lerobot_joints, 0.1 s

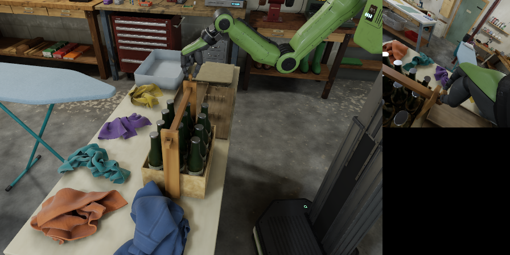R joints 31 4 95 -88 16, 626 -182 326, 3 11 -99, 97 -25 0, 4, tips 16 33 124, 16 59 125, 7 45 63, -10 43 55. Torso joints 931. Base. Camera 678 723 773, -5 -79 -61, -100 6 1
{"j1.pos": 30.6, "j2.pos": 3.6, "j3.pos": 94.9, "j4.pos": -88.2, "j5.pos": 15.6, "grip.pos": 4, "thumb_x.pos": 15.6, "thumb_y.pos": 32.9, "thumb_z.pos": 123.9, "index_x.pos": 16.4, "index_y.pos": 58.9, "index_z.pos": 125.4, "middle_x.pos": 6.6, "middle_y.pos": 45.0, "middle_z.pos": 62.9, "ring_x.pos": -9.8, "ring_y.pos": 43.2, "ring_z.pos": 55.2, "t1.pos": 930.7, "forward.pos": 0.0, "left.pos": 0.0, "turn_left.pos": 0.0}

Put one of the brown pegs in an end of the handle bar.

{"j1.pos": 30.4, "j2.pos": 3.6, "j3.pos": 94.7, "j4.pos": -87.8, "j5.pos": 15.6, "grip.pos": 0, "thumb_x.pos": 16.1, "thumb_y.pos": 42.7, "thumb_z.pos": 120.6, "index_x.pos": 17.7, "index_y.pos": 48.7, "index_z.pos": 122.1, "middle_x.pos": 6.6, "middle_y.pos": 45.1, "middle_z.pos": 63.0, "ring_x.pos": -9.8, "ring_y.pos": 43.2, "ring_z.pos": 55.1, "t1.pos": 930.7, "forward.pos": 0.1, "left.pos": 0.0, "turn_left.pos": 0.0}
